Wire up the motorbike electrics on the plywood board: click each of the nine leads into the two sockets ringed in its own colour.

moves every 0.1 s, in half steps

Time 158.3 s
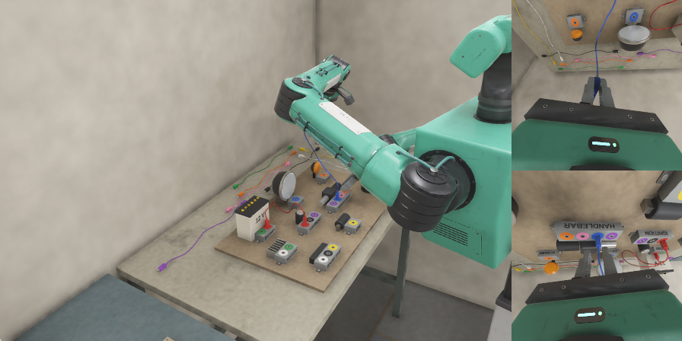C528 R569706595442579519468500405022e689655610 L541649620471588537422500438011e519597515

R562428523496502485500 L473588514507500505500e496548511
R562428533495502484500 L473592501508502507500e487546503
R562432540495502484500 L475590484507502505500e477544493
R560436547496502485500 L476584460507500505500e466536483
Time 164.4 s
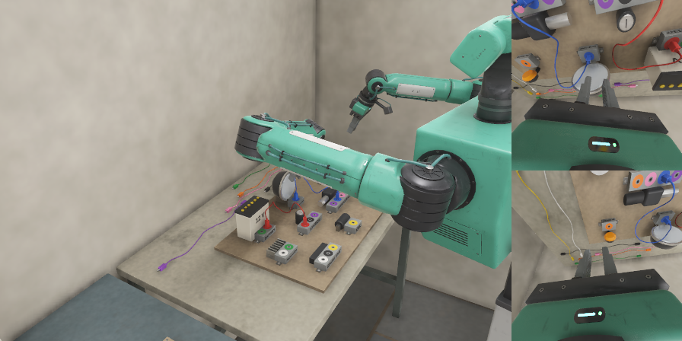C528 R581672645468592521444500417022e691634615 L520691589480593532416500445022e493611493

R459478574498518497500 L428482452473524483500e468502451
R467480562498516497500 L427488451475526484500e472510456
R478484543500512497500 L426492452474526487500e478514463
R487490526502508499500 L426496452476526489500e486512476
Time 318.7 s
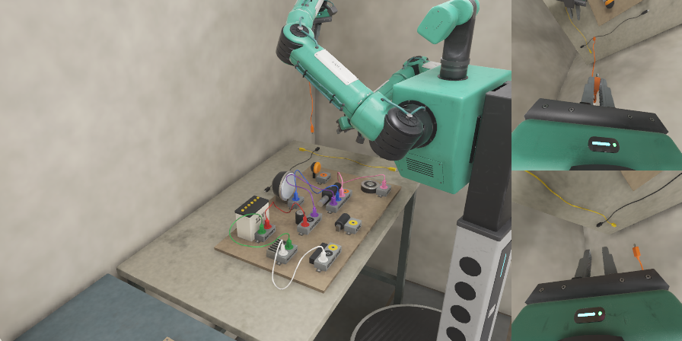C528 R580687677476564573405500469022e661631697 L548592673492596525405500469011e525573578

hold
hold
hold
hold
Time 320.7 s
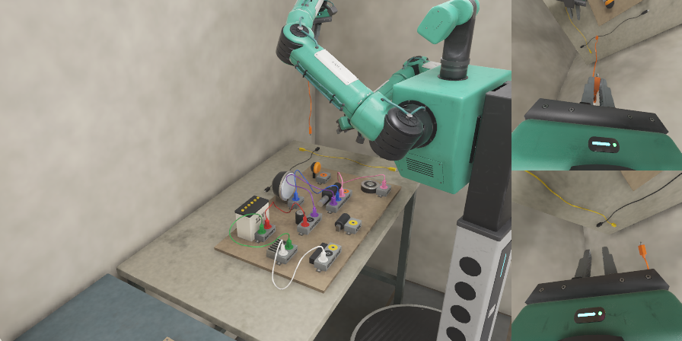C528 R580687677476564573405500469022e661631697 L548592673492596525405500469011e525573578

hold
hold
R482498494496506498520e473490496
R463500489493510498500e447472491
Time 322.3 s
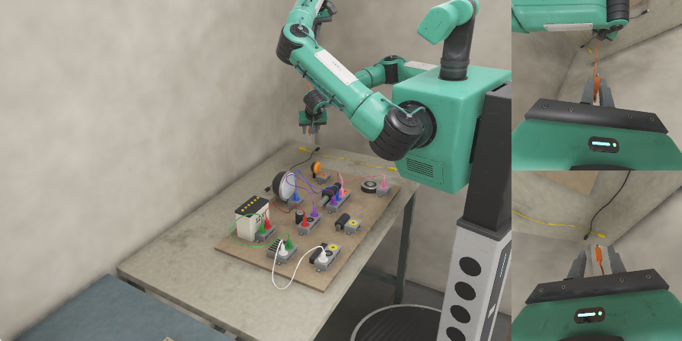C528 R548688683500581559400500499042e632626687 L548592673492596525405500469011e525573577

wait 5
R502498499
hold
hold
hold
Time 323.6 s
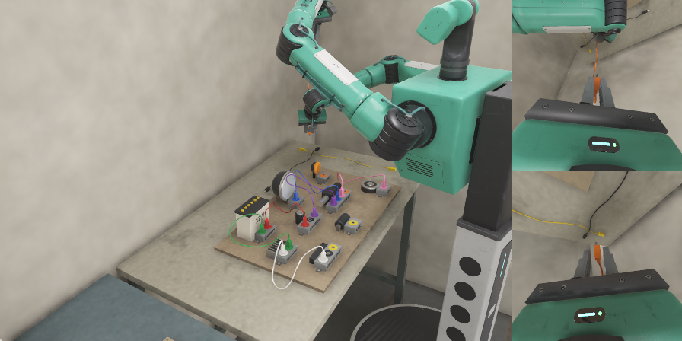C528 R548688685499581559400500499024e632626688 L548592673492596525405500469011e525573577

hold
R500498497500500500476
hold
hold
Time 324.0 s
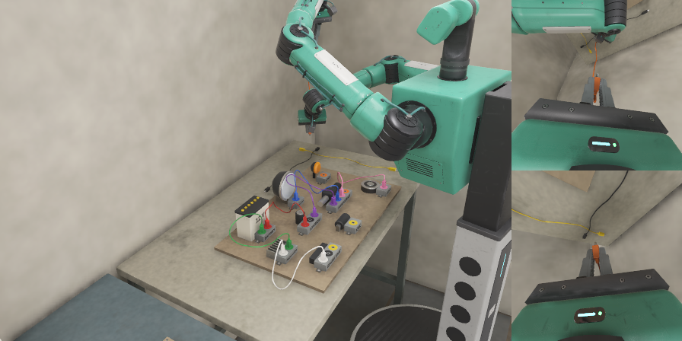C528 R548688685499581559400500499011e632626688 L548592673492596525405500469011e525573577

hold
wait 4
R502498499 B498503502
B490511507
B480522514
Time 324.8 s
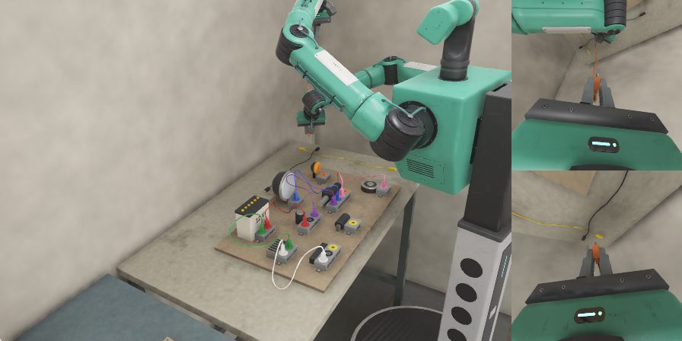C528 R546689682498582558400500497011e631626685 L546593670492597524405500468011e524573574

B470532521
B464539527
B461542529
B462541528
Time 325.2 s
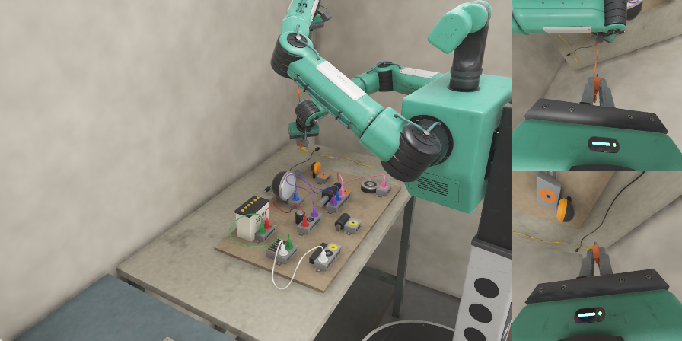C528 R533687648494581559401500489011e619626663 L534591636490596525408501460011e520573543

B466536525
B473528520
B483518513
B493508505
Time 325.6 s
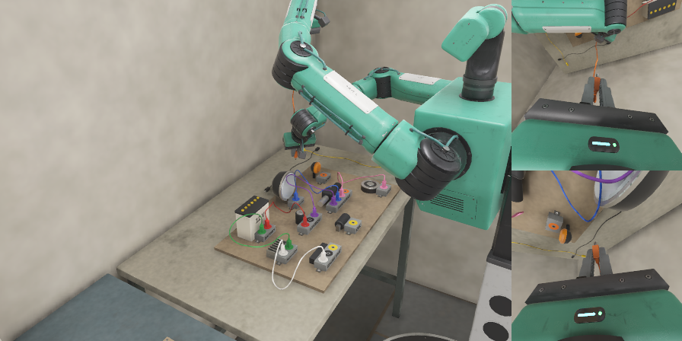C528 R527687628491581558401500484011e611626644 L529591616489596524410501456011e520573520

hold
hold
hold
hold
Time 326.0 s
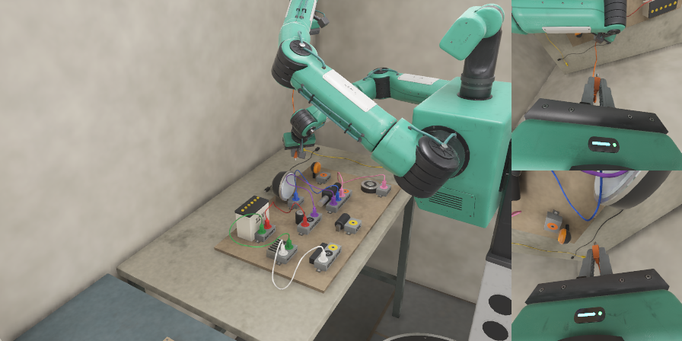C528 R527688630491581558401500485011e611626644 L529592619489597523410500456011e520573520

hold
hold
hold
hold
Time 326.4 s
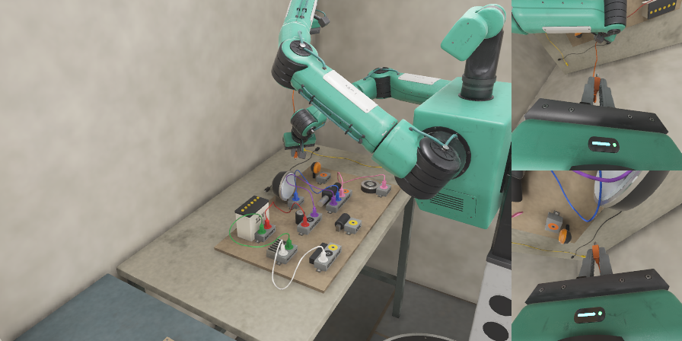C528 R527688629491581558401500485011e610626644 L529592617489596524410500456011e519573519

hold
hold
R517494502500492500500 L506514498501498502500
R532492508501484502500 L507534502504496502500
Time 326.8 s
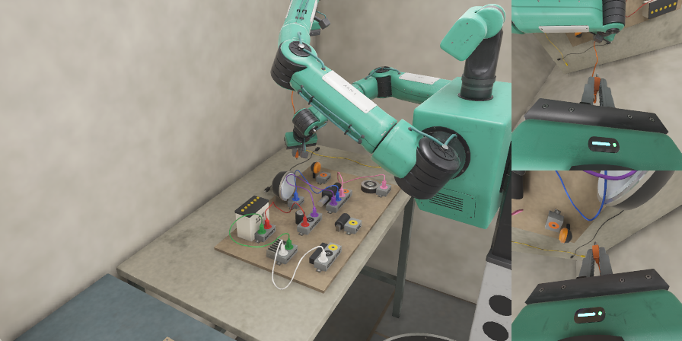C528 R529687630489581558402500481011e612626645 L530594618488596524411500455011e519574519

R550490514501474502500 L510552510505494503500
R561488518503468500500 L511564514507492505500
R567488520503464500500 L514574514508490504500e483532504
R567488520503464500500 L514580514508490504500e484532502
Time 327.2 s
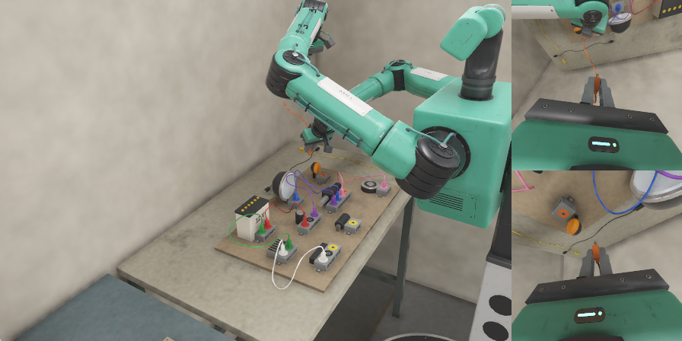C528 R542686634474580554409500458011e628623654 L532609621483594528414500449011e515579519

R567488520503464500500 L513582513509490505500e485534507
R569488522503464500500 L514582514509490505500e488536510
R567504523501464502500 L514580514508492504500e493534513
R560524524501464502500 L513576513507492505500
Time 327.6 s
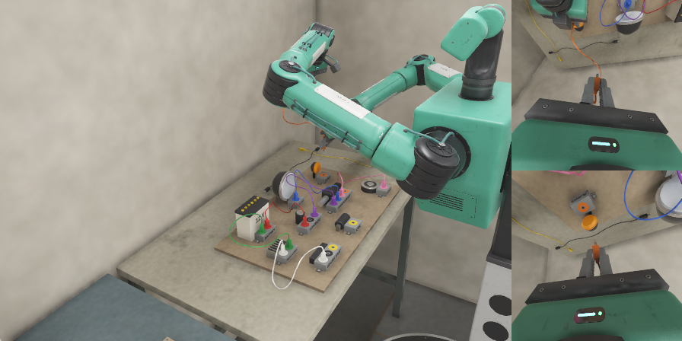C528 R555685638462579548422500438011e652621660 L534624624479592532417500444011e513586521

R537556524501472502500 L512566511507492505500
R513584520500484500500 L509552508505494503500
R496590514 L502538503504496502500
R489578509502498499500 L500526500504496502500
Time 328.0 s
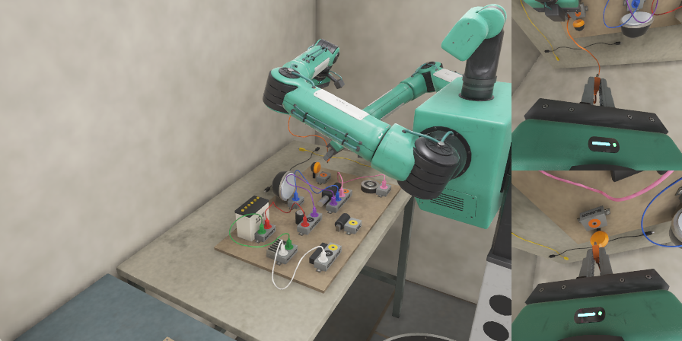C528 R559703643455579542432500427011e662628661 L536638627474590535420500440011e512591523

R491556505
R495534504 L505500496
R500516500
hold
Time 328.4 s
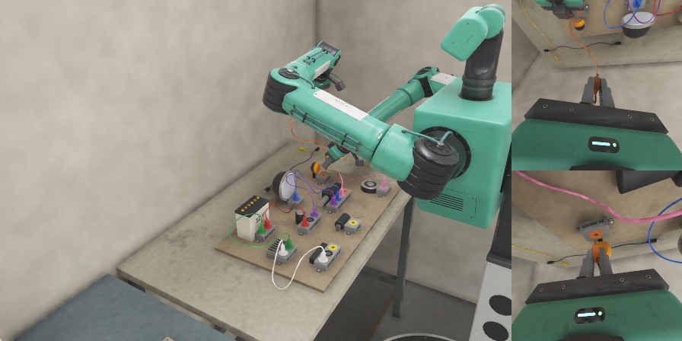C528 R558710644455579542432500427011e660633661 L537638627473590535420500440011e512591523

hold
hold
hold
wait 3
R499498496
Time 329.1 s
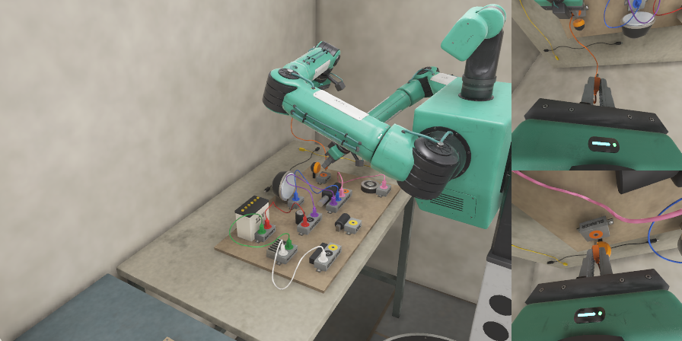C528 R558710644455579542432500427011e660633661 L537638627473590535420500439011e512591523

hold
hold
hold
R498512497498500501500
R495526497e488510497
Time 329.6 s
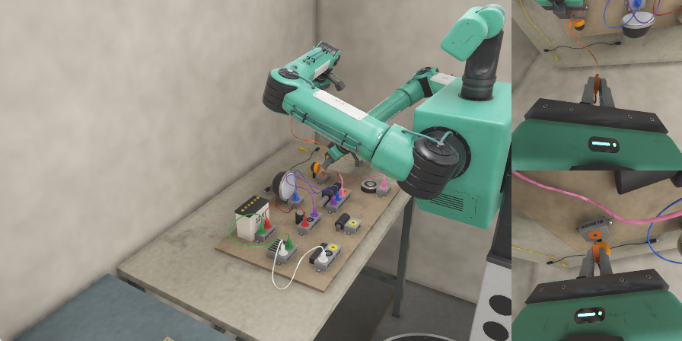C528 R558710644455579542432500427011e659634661 L537638627473590535420500439011e512591523

R488528502
R485522507
R493518503
R500514497
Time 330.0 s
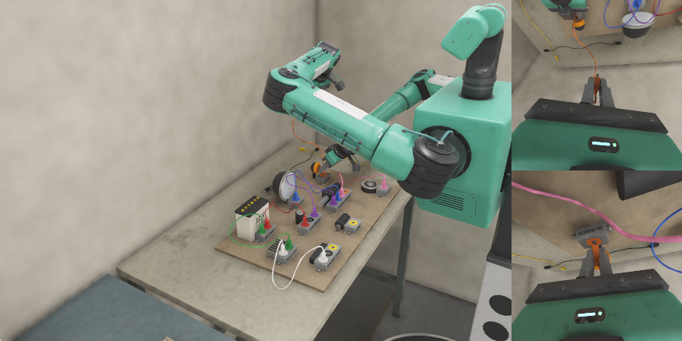C528 R556715645455579542432500427011e657635660 L537638627473590535420500440011e512591523

hold
R499514496
hold
hold
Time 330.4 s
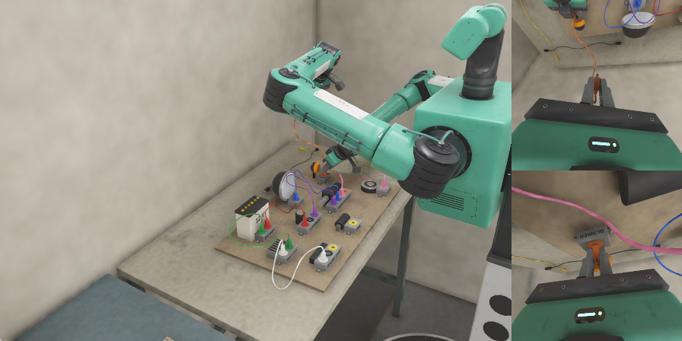C528 R556717645455579542432500427011e657636660 L537639627473590535420500439011e512591523

R499514496
R500524497
R500522497
hold
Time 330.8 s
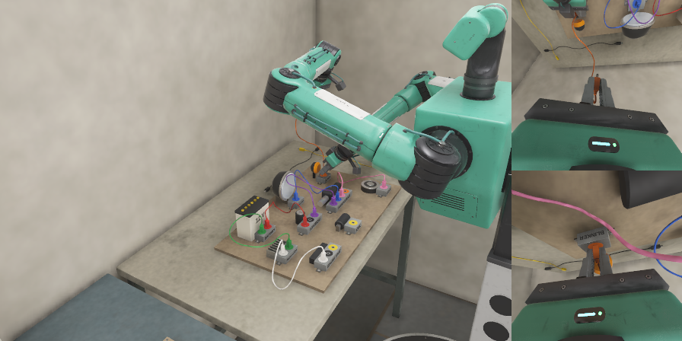C528 R556718645454578543432500427011e657637660 L537638627473590535420500439011e512591523

hold
L497500500
hold
R499520496
R499508498
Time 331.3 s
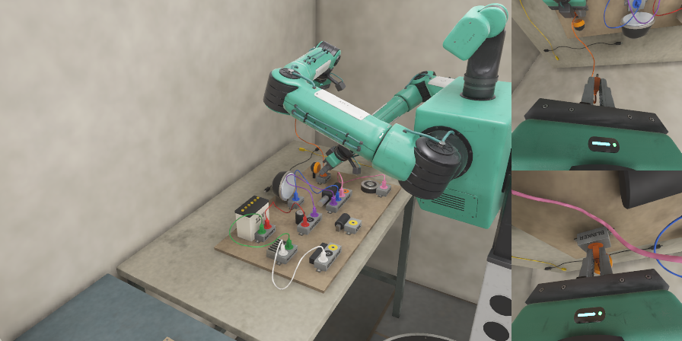C528 R556718645454578543432500427011e657637660 L537638627473590535420500439011e512592523

R499498498
R499496498
hold
hold
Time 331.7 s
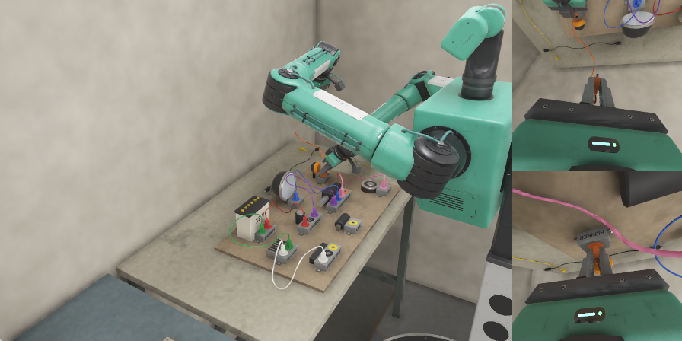C528 R556718645455579542432500427011e657637660 L536638627473590535420500439011e512591523

R498496497501500502511
hold
R500496497
hold
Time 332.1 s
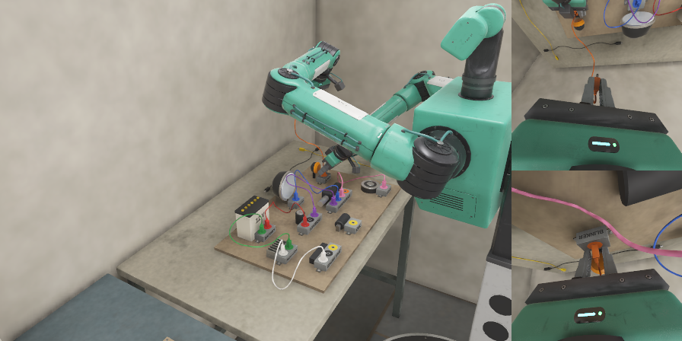C528 R556717645455579542432500427022e657637660 L536638627473590535420500439011e512591523

R508488494
R516472488
R527452486499500498500
R541436493496498495500
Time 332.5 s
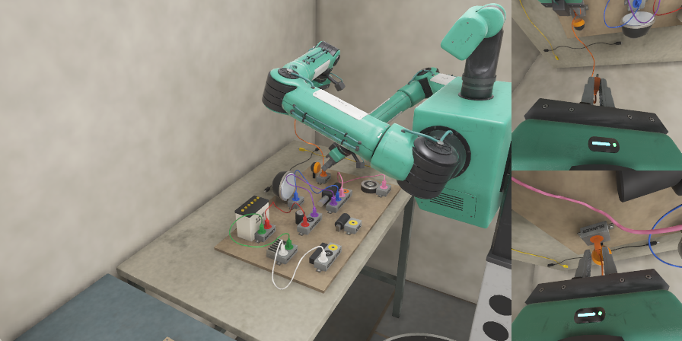C528 R560710643455579541432500427022e660634661 L536638627473590535420500439011e512591523

R553428506494496492500 L497508493501500502500
R562428520491496489500 L490528488502500503500
R563432534490496488500 L483550482507500505500
R562438545490496488500e580454495 L477570477509500508500e474530477
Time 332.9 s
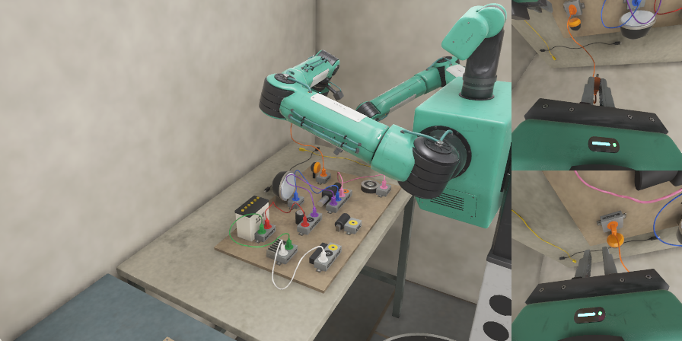C528 R573695649460585534434499425022e676624661 L534646625471588538420500439011e510594521

R560444552490496488500 L475584472511500507500e473536476
R556448560491496489500 L481594467512500508500e473542476
R552452568494494489500 L498596466512500508500e479550486
R549456574495494491500 L519596467510500510500e486546496
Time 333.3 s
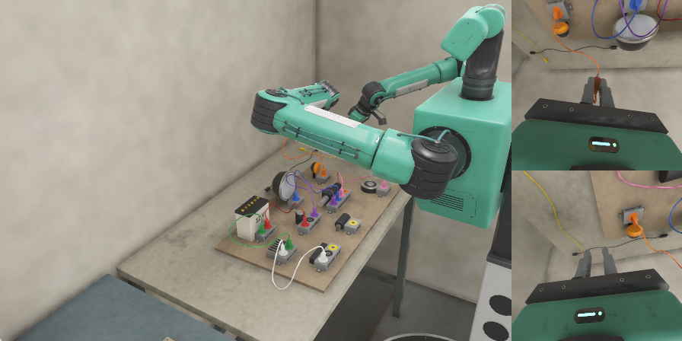C528 R585685662466590527437500422022e693618658 L531667619465582545421500439011e504602516

R543462573495496494500 L545590469509500508500
R534470565496496495500 L567574472507500505500
R526478551499496496500 L583562472505500503500
R517484535500498497500 L592552475e529530549
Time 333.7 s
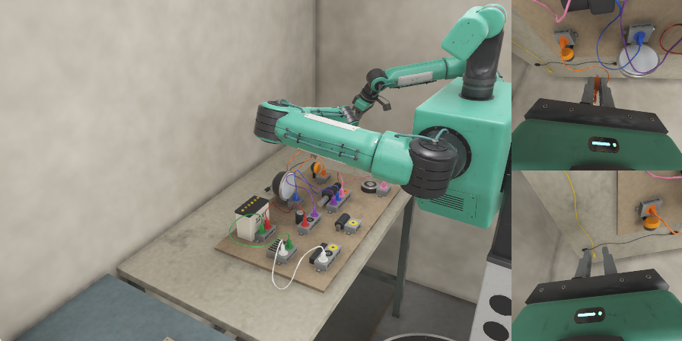C528 R592679676468592524440499420022e702617655 L546683613462578549421500439011e505612520

R511490517 L595548478502500503500
R505494506 L596548479
L592556480503500500500
L580564482503500500500e541548552
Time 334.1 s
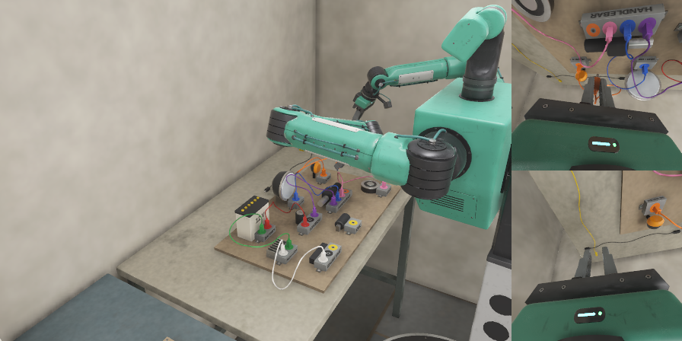C528 R593679678468592524439499420022e703618655 L566695609461577550421500439011e513620532

L560568485e538546541
L538566490e531546529
L519556492500500500500
L506538495
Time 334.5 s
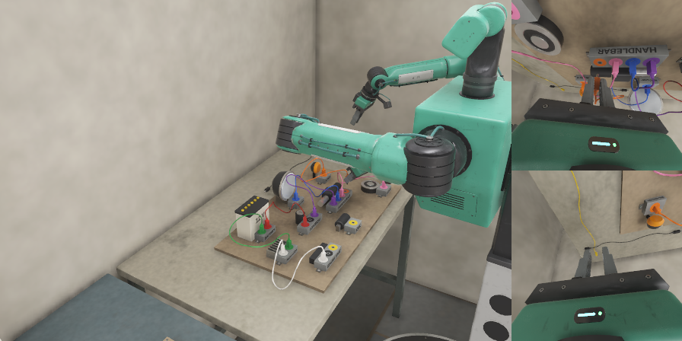C528 R593679677468592524439500420022e702617655 L573708608461577551421500439011e520629538

L502522496
L500508497
hold
hold
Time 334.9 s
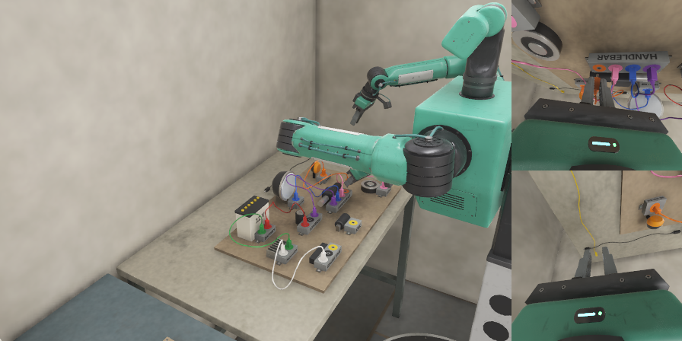C528 R593679677468592524439500420022e703617655 L573710608461577551421500439011e520631539

hold
hold
hold
hold
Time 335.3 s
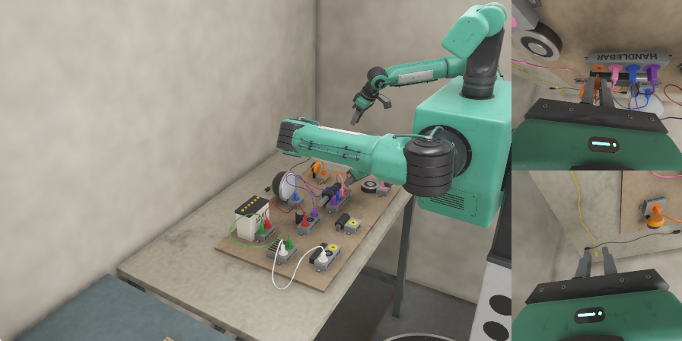C528 R593679677468592524439500420022e703617655 L573710608461577551421500439011e520631539

hold
hold
L499510496
L496520495
L491524502
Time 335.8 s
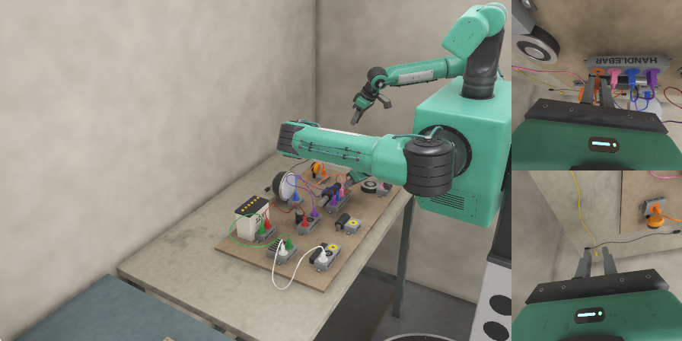C528 R593679677468592524439500420022e703617655 L573712607461577551421500439011e520633538

L489522509
L495518507e501508502
L499514498e502504503
L499512498
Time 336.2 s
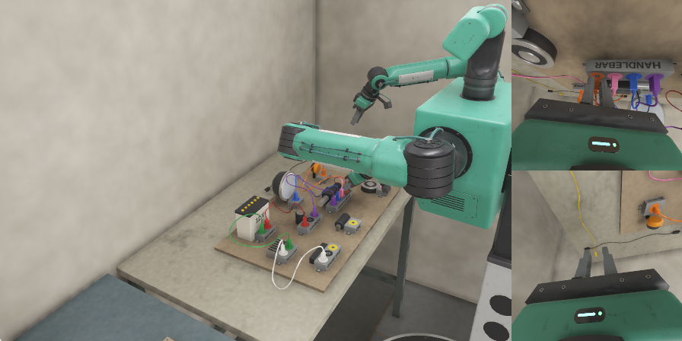C528 R593678677468592524439500420022e703617655 L572716608460576551421500439011e521635539

hold
hold
hold
L499522498
L499530498
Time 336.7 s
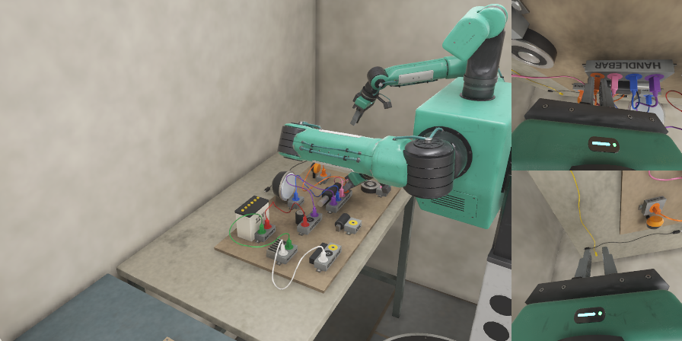C528 R593679677468592524439500420022e702617655 L572716608460576551421500439011e521635539

L499528498
hold
hold
L499510498
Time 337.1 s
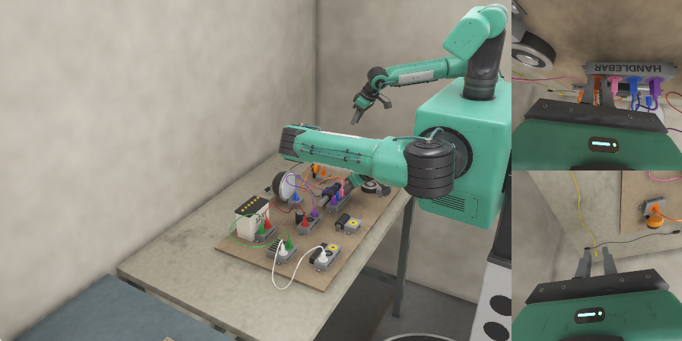C528 R593679677468592524439500420022e702617655 L572717608460575552421500439011e521636539

L499498498
L499496498
hold
hold
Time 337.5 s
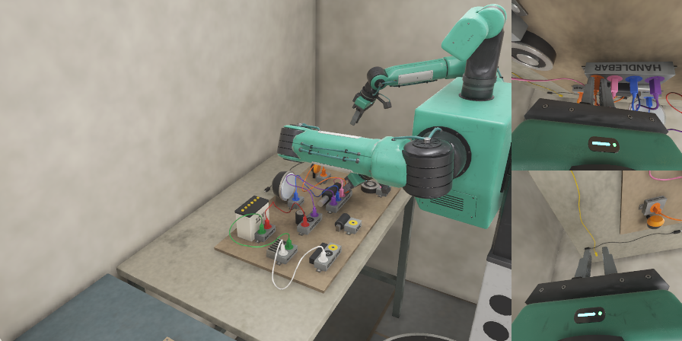C528 R593679677468592524439500420022e703618655 L572717608461577550421500439011e520636538

hold
L502496499503500500511
hold
hold
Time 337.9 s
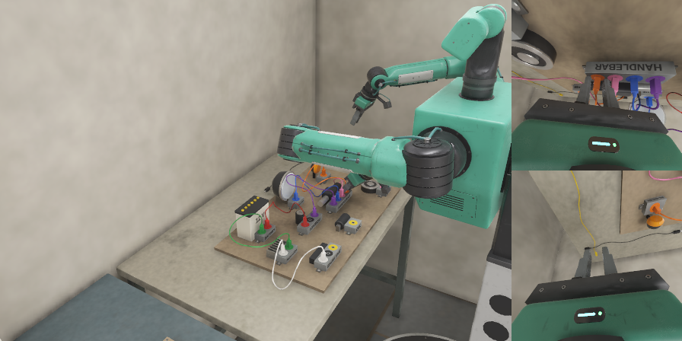C528 R593679677468592524439500420022e703617655 L572717609461577551421500439022e520636538

L500498497
L501496494
L507478487e498484501
L515456478499500498500e496468501
L520432474495500497500
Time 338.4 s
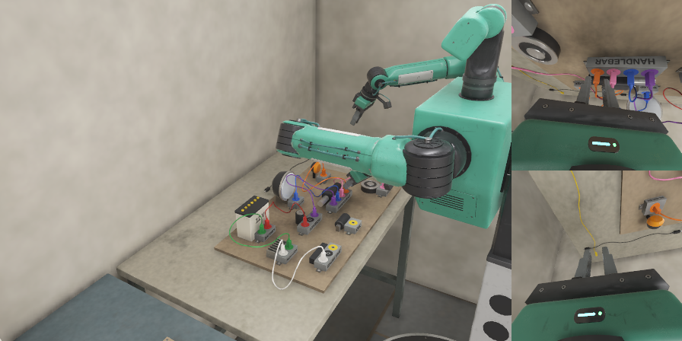C528 R593679677468592524439500420022e703617655 L573712607462577551420500439022e520632538

L520416474491500495500
L513412482488500492500e487448490
Re496496501 L507422489487500490500e487450487
L503440495490500490500
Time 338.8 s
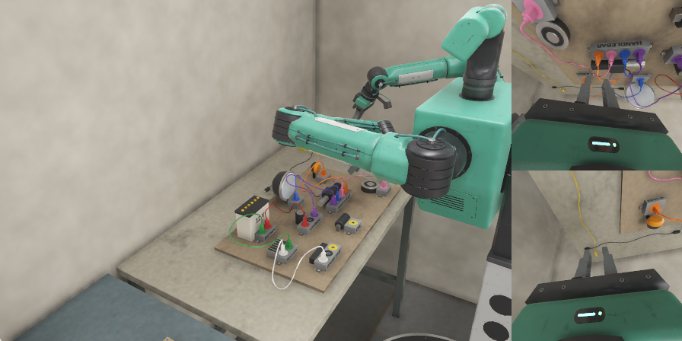C528 R593679677468592524439500420022e702617655 L576693603467584544420500440022e517622536

R500498497 L500460497492500493500
L499478498
hold
hold
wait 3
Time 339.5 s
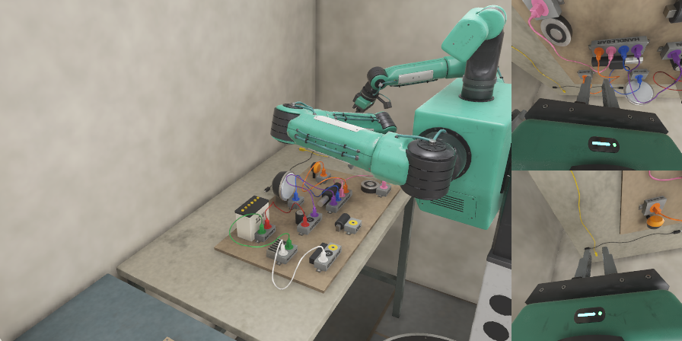C528 R593679677468592524439500420022e703617655 L576689603468585542420500440022e516619535

B501500500
B508502499
B520505497
R494500499499500498500 B533509494
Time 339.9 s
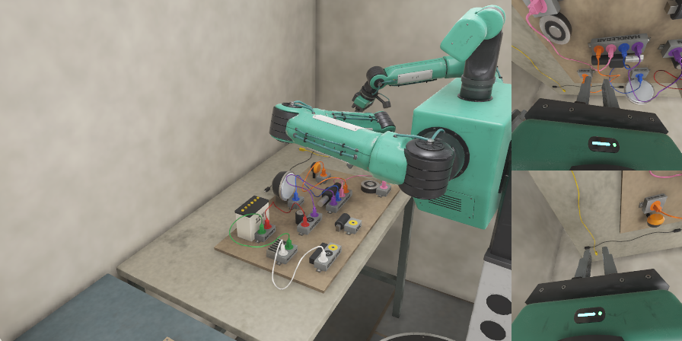C528 R592678679468591524439499421022e699617656 L574689604468585542420500440022e513619537

B541511493
B542511493
B536509494
B524506496
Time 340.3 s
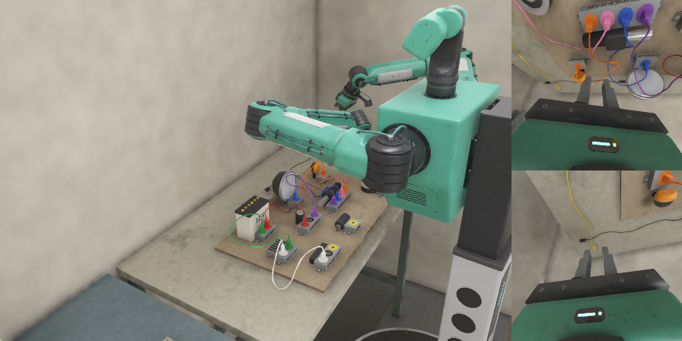C528 R576680688470592524438500422022e686617663 L558690614470586542419500441022e497619547

B511502498
hold
hold
hold
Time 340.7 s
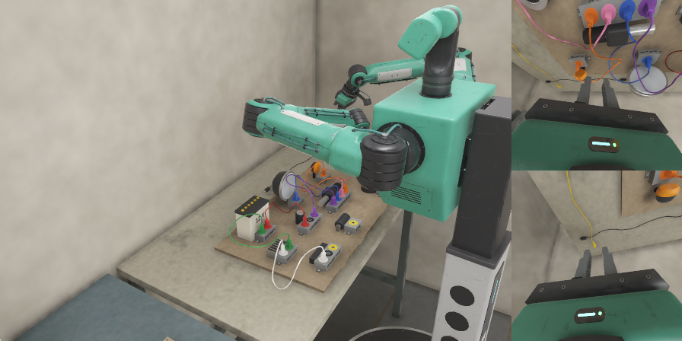C528 R577678689469592524437499422022e686617663 L559689615469585543419500442022e496619549

hold
hold
hold
R505496496
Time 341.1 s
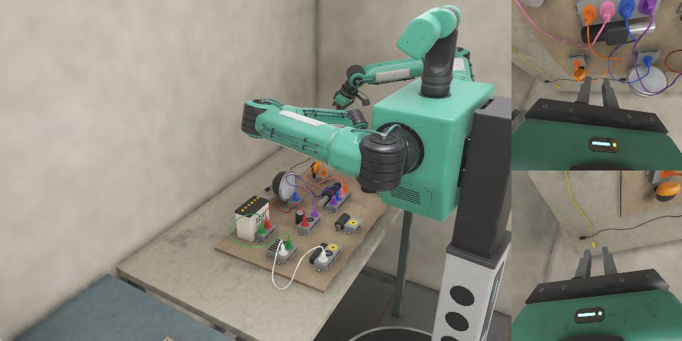C528 R576679689469592524437499422022e685617664 L557690615470585542419500442022e495619549

hold
hold
R491498492498506494500
R483498485493512488500
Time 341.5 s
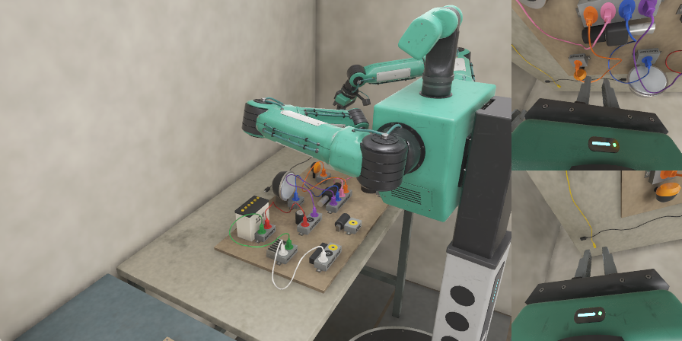C528 R576679689471593524436500423022e683616664 L558689615469585542419500442022e495619549

R475496479488518484500
R472496474483522482500
R471494470482524481500
R471496470479524481500
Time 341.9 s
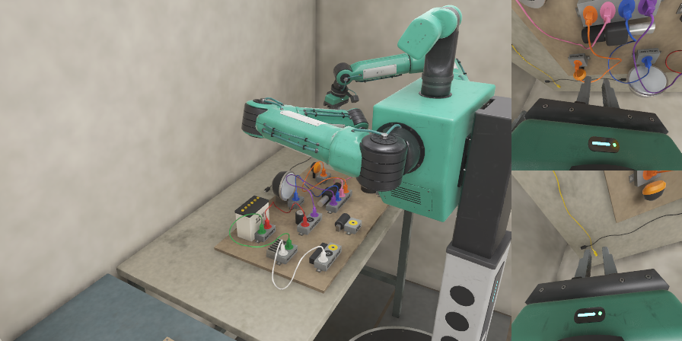C528 R570678684486598516425500434022e670613668 L557690615470585542419500442022e495619549

R468496469478524482500
R468496469476526483500
R468494469478526485500
R466494471478526485500
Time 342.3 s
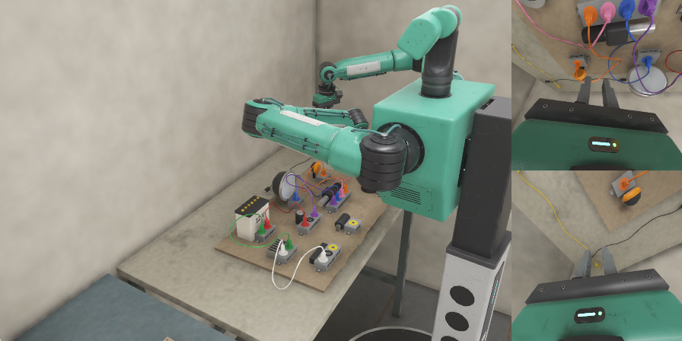C528 R563678679500600500414500449022e655611670 L557690615470585542419500442022e495619549

R468494469476524486500e439496500
R468496469474524487500e440500499
R468496469474526490500e448506498
R468496469474526490500
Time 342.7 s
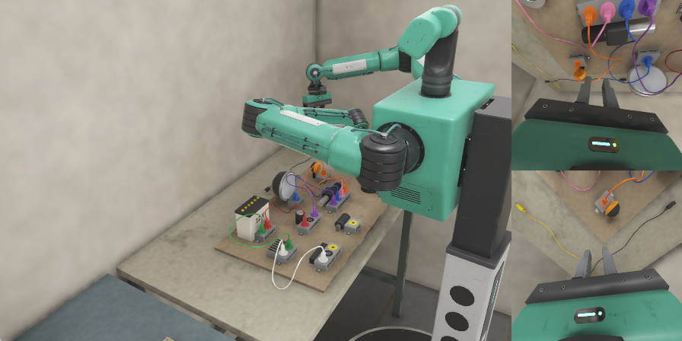C528 R556677674507598483407500464022e643611670 L557689615469585542419500442022e495619549

R466496471474526493500
R465498469474526493528
R462500469473526496500
R461502467473526496500
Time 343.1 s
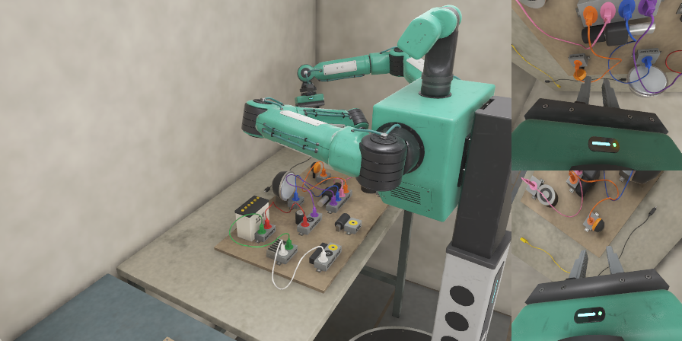C528 R547677667506591460401500486047e635615670 L557690615470585542419500442022e496619549

R457504465473528498500
R454510465474528500500
R451514465474528500500
R448516464476530502500e472530494
